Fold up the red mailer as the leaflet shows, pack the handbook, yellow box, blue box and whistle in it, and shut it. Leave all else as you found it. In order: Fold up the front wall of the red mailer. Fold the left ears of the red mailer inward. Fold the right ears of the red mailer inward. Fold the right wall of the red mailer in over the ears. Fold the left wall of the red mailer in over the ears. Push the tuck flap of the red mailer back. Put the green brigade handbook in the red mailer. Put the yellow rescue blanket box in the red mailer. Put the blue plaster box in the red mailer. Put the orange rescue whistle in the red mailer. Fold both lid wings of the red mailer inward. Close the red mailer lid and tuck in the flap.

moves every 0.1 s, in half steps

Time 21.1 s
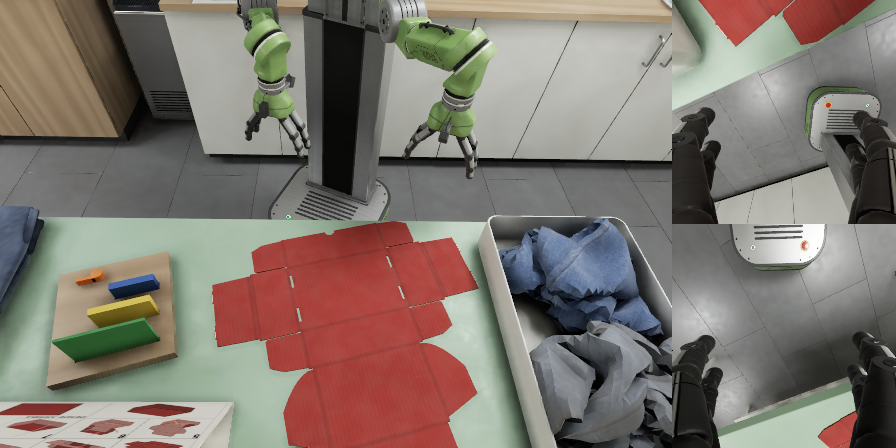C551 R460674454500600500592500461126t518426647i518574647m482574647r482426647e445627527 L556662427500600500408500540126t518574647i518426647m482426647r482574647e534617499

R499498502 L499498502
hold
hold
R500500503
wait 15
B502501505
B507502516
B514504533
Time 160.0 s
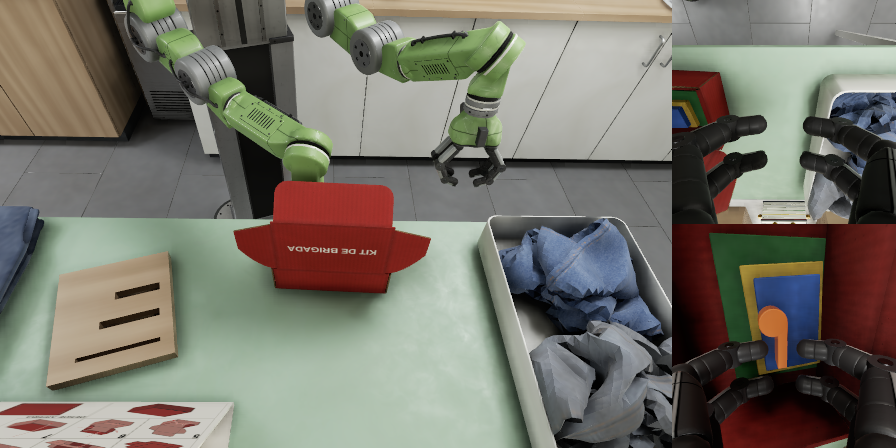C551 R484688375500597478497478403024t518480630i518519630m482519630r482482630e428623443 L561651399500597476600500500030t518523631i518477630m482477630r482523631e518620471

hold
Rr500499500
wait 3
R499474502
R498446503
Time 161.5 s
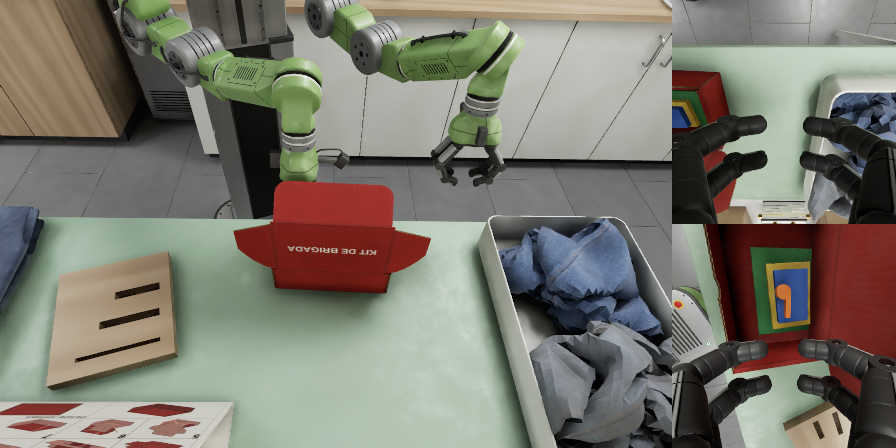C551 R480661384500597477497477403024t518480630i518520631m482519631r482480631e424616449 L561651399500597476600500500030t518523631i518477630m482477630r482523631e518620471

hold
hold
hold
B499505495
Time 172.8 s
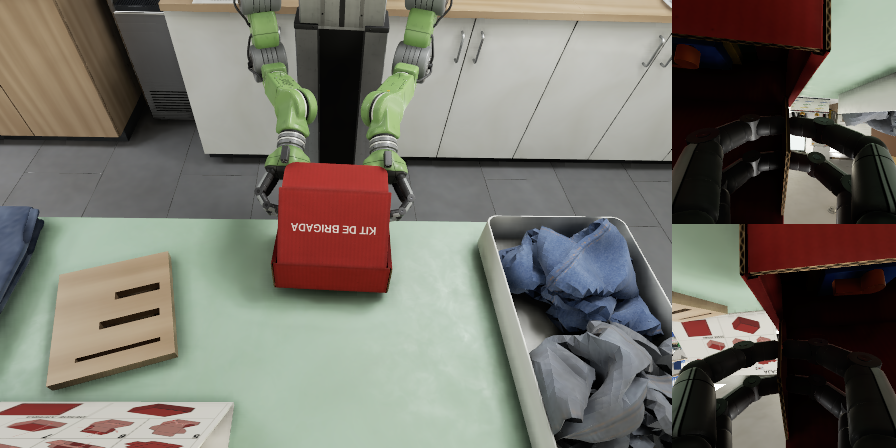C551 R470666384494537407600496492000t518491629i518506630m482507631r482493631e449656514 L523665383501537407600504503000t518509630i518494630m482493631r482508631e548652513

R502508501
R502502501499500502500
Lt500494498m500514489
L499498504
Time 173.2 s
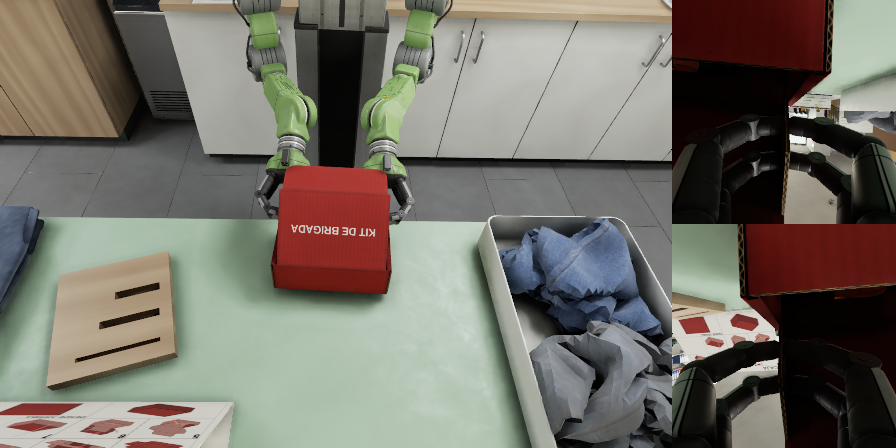C551 R471667384494534406600496492000t518491629i518506630m482507631r482493631e449656515 L523667383501535406600505503000t518509630i518494630m482494631r482508631e548653514

R500498503t500503499i500494497m500491494r500509495 L500498503498500499500t500497499i500506497m500509494r500492496
R499498502500496503500t500501499i500499499m500498499r500502499 L502500501498504496500t500500499i500501499m500502499r500498499
R497500500501492506500t500499500i500501500m500501500r500499500 L504500501499506494500t500501500i500499500m500499500r500501500
R494500501501490508500t500498500i500502500m500502500r500499500 L506500502499508492500t500502500m500498500r500501500
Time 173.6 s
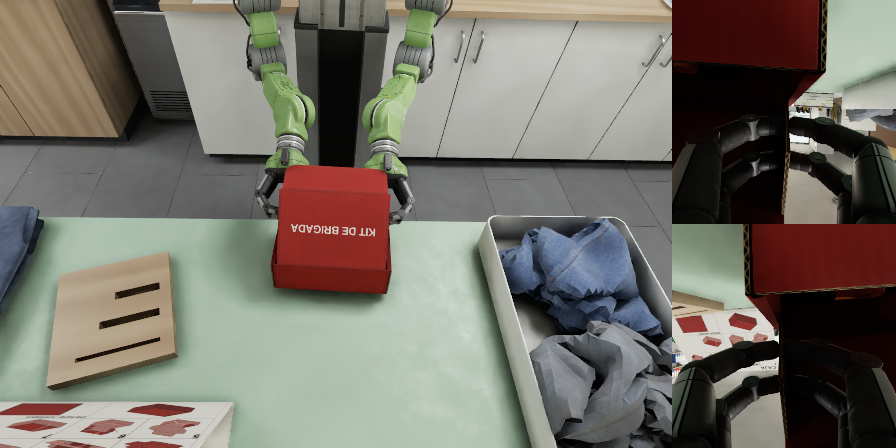C551 R470667384496535406600498495000t518490630i518506631m482508631r482492631e449656516 L523667383499534406600503500000t518510630i518494630m482493631r482509631e548653514

R496498502499492507500t500498500i500502500m500502500r500498500 L503498502499508492500t500502500i500498500m500498500r500502500
R498498503499496504500t500498500i500503500m500503500r500498500 Lt500502499i500497499m500497499r500502499
Rt500493500i500510500m500508500r500491499 Lt500507500i500491500m500491499r500507499
Rt500488500i500514500m500513499r500487499 L502500501500502500500t500512500i500486500m500487499r500512499
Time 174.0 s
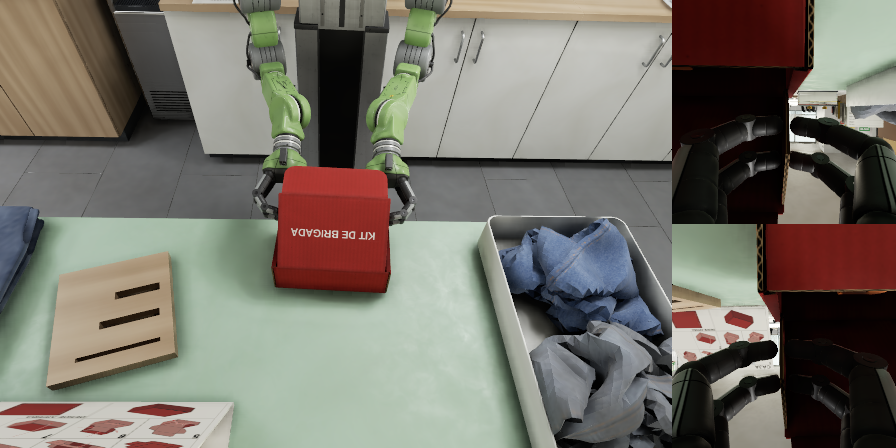C551 R470667384499534406600501499008t518486630i518511631m482512631r482488631e448656516 L524667383497534406600499497008t518514630i518490630m482489630r482512631e548652515

R500496516i500512500 L502496517t500509501i500487501m500488500r500511500
R500490554t500495501 L502490555t500505501
R480482579t500501501i500501500m500501500r500499500 L518486576t500501500
R434472570502502497500t500496501i500505500m500505500r500495500 L563488558500500500500m500499500
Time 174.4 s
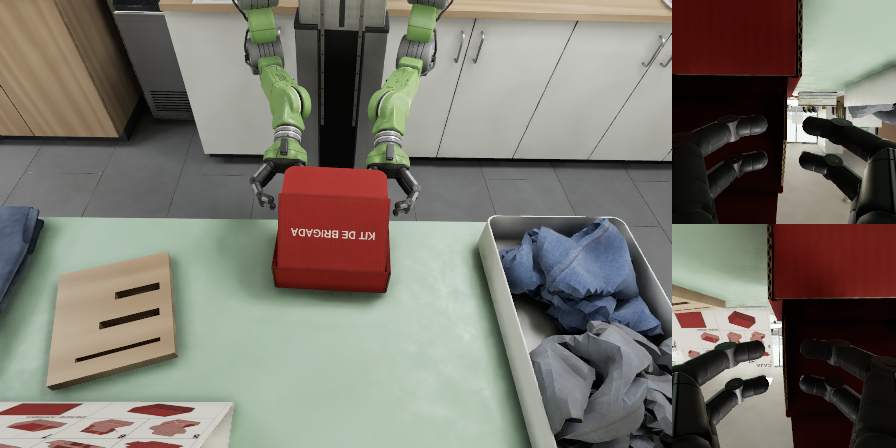C551 R470666391499535406600501499029t518477630i518522631m482522630r482478630e446655525 L524666389496535406600499496029t518523631i518478631m482477631r482522631e551651524

R404460543510510485500t500491501i500510500m500510500r500490500 L596496518507500501500
R421444519522520466500t500487506i500516508m500515508r500485508 L594508475522504505500
R453432504532528454500t500487511i500513511m500513511r500488511 L573514443537510509500
R484430495538532449500t500492509i500510510m500510510r500490510 L545518421547514512500
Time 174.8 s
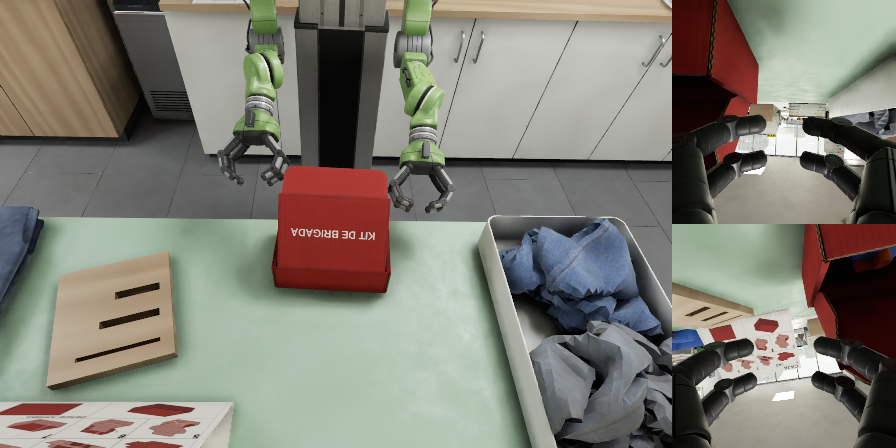C551 R453655400497547412597481486056t518464637i518537638m482536638r482463638e448653526 L543667389492547412600503493030t518523630i518477631m482477631r482523631e548650520

R506432492537536448500 L523520411551516513500
R529438493534542448500t500498502 L508522404553516514500
R546444493533546449500 L496524399551516513500
R562448490529550451500t500500499 L483526397544514515500
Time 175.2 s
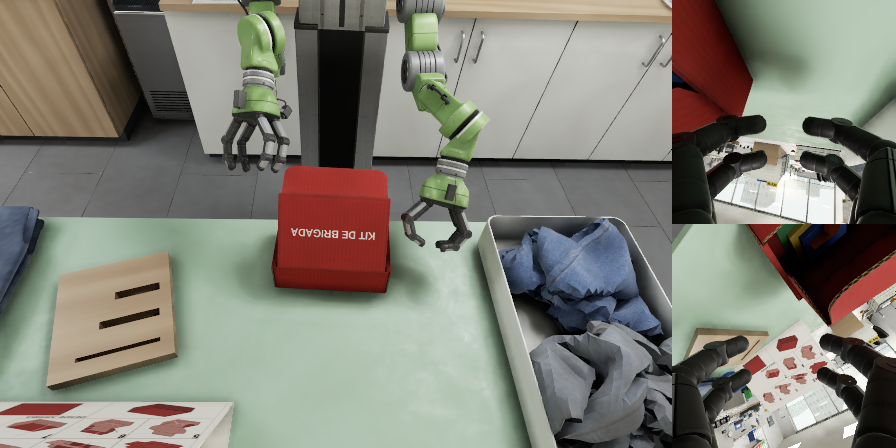C551 R458643398496568427576455453065t518460643i518541643m482541643r482459643e451647504 L545673369477573436597517484030t518523630i518477631m482477631r482523631e551643484

R570454487526550454500t500501499 L472530398537512514500
R572462486524546458500t500499500 L467530407530510514500
R570466487523542462500 L464528417524508512500
R583472479520542465500 L446530439519506508500
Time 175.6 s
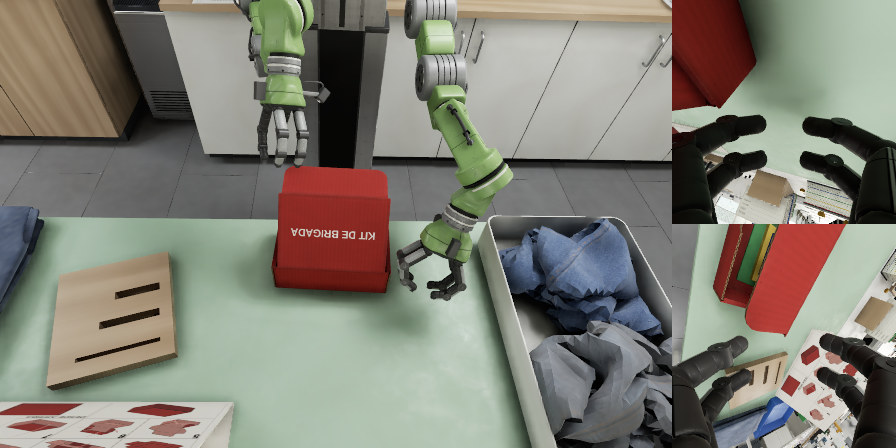C551 R473635395496581442540448424066t518459642i518541643m482541643r482459643e458635488 L539679349465583457594530482030t518523630i518477631m482477631r482523631e553626454

R603476467519544467500 L421532465513504506500
R619482457518542471500 L429528487507502503500
R624488451517538475500e567430423 L461516497
R597494462511526483500e552454442 L490504502
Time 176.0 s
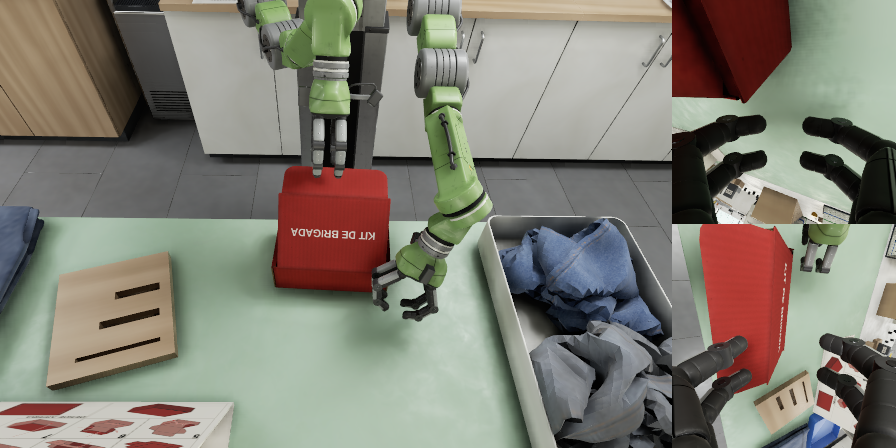C551 R496632387498589455505455411066t518459643i518541643m482541643r482459643e470620473 L526684344461585463592535483030t518523630i518477631m482477631r482523631e549618444

R547496483
R511500499498502496500
hold
hold
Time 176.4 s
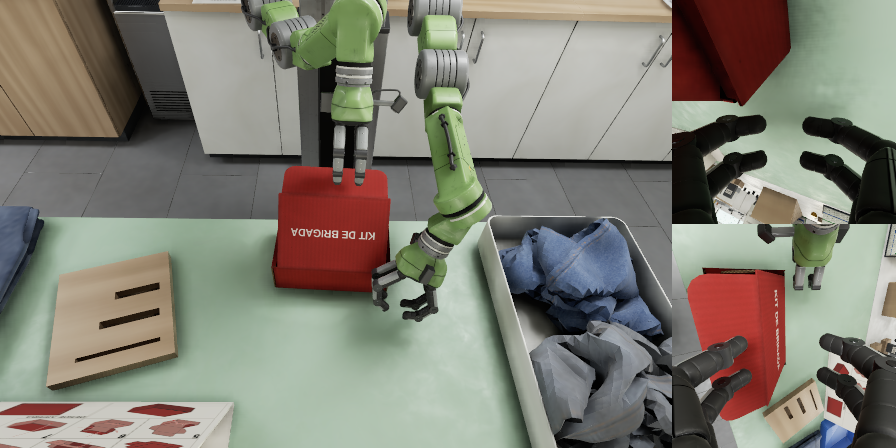C551 R502632384498590456498456410066t518459643i518541643m482541643r482459643e473618470 L526685344461585463592535483030t518523630i518477631m482477631r482523631e549618444

R496498502
hold
L499500502
hold
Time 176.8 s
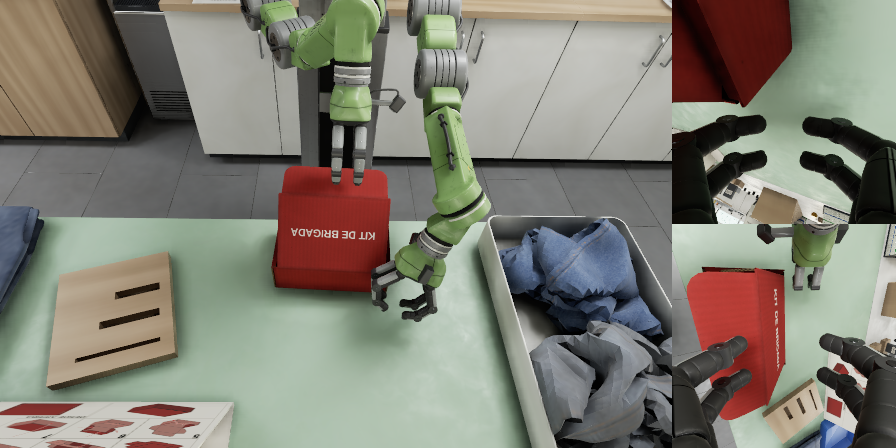C551 R502632384499590456498456410066t518459643i518541643m482541643r482459643e473618470 L526685344461585463592534483030t518523630i518477631m482477631r482523631e549618444

hold
R498504506 L496496505
R498532519506502499500 L494496513
R496562530508502499500 L494498523
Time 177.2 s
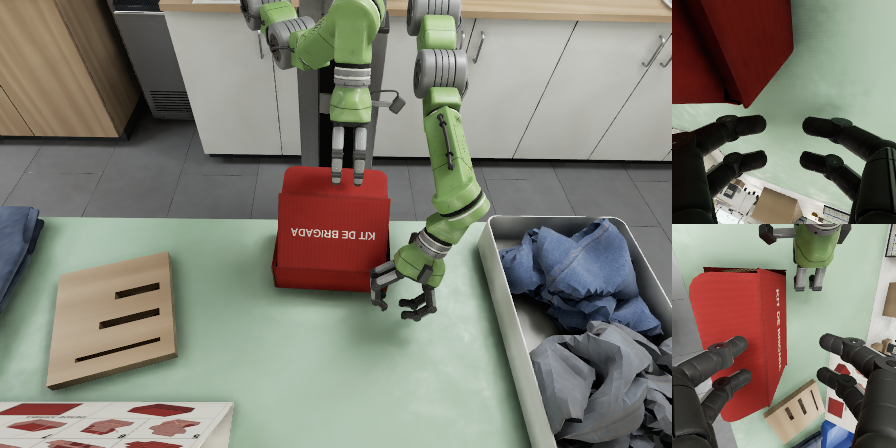C551 R502635386499590457498457410066t518459643i518541643m482541643r482459643e472619471 L526685345461585463592534483030t518523630i518477631m482477631r482523631e549619445

R497560526511502499500e490524515 L493500531500502500500e497516523
R497540513510500500500 L495498529
R498530506508500499500 L495498519
R498536506510500500500 L498502509
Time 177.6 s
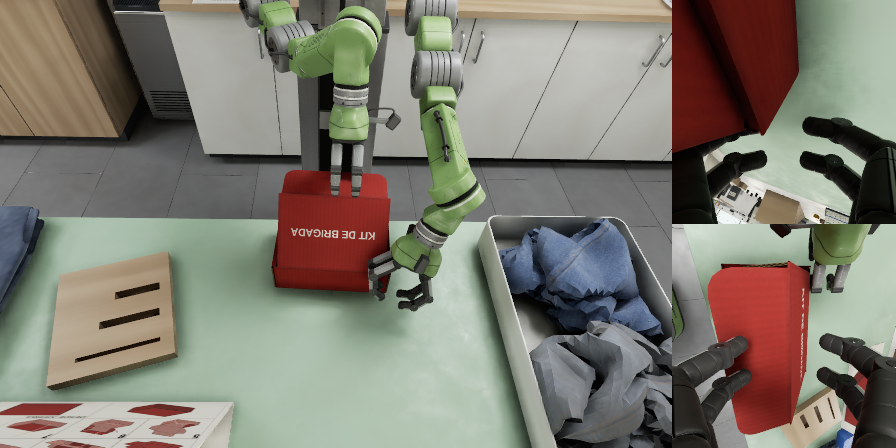C551 R502645389499593463497463407066t518459643i518541643m482541643r482459643e471622473 L525685350461585463592534482030t518523630i518477631m482477631r482523631e548623450

R499538502510500500500
R498544499508500499500
R499548494508500499500
R499548492508500499500r500501500
